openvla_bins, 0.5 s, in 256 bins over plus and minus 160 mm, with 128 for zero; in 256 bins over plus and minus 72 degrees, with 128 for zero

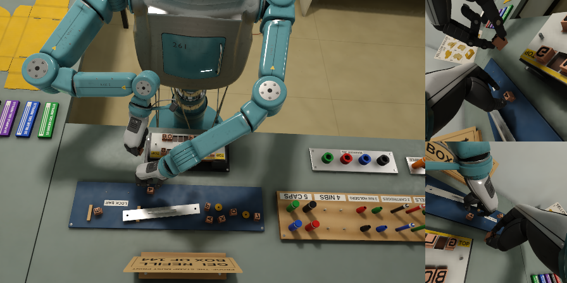R -230 24 972, -11 47 88, -40 79 -47, 6, tips 15 31 125, 16 59 126, 7 45 63. L -197 138 990, -11 62 78, 99 11 5, 14, tips 15 -26 124, 15 -68 126, 6 -44 74. Base. Camera 1017, 10 -45 -89

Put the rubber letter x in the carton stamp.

196 91 156 131 111 94 0 128 128 128 128 128 128 128 128 128 126 130 129 128 128 128 37 128 128 128 128 128 128 128 128 128 128 128 128
